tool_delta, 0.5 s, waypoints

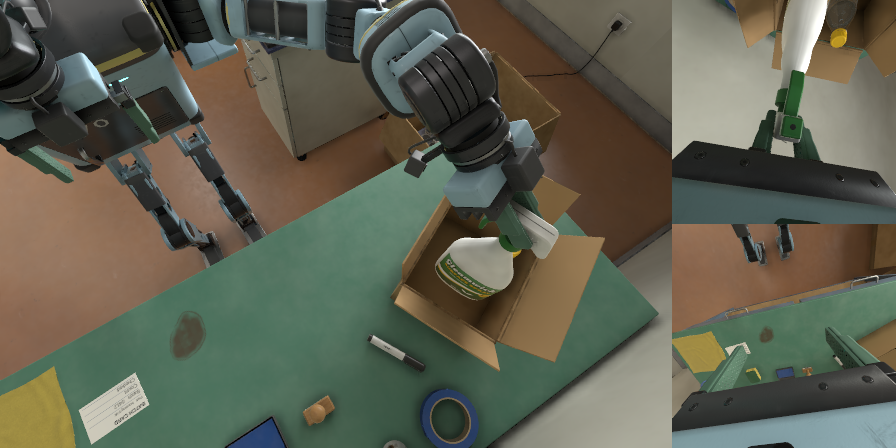R -310 394 263, 0 100 0, 86 0 51, 110. L 231 400 153, 60 63 -49, 62 1 79, 24. Camera 821, -1 93 37, 100 1 0

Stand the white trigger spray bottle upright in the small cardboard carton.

R501500500 L586502574500501500476
